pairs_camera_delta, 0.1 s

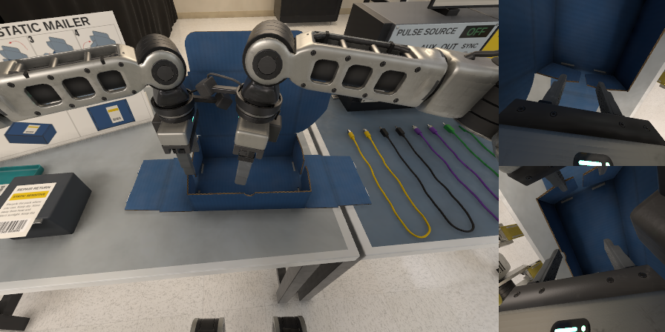R -11 -10 426, -17 63 76, 9 -75 65, 80. L -127 -18 472, 1 64 77, 2 77 -64, 56. Base. Head -1 50. Camera 434, 0 -65 -76

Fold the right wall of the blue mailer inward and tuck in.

R: position x=+54 y=-11 z=-3 rotation rx=-2.0 ry=+10.2 rz=+8.5 grip=-21 | L: position x=-1 y=+9 z=+6 rotation rx=-0.5 ry=+0.0 rz=+0.2 grip=+1 | base forward=+0 left=+0 turn_left=+0.0 | head pan=-0.1 tilt=+0.0
